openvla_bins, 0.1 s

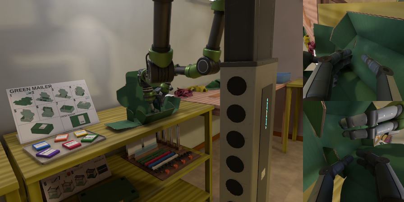R 22 -1 1324, -58 74 -35, -53 -67 -53, 6, tips 0 -8 143, 12 14 146, -12 14 146. L 49 37 1261, 49 59 64, -39 80 -45, 24, tips 0 28 149, 12 -13 147, -12 -13 147. Base. Camera 373, -7 -98 -21

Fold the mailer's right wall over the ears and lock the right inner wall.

128 128 127 128 128 128 39 128 127 128 128 128 128 128 128 128 120 120 121 131 124 113 29 128 126 127 128 128 128 128 128 128 128 128 128
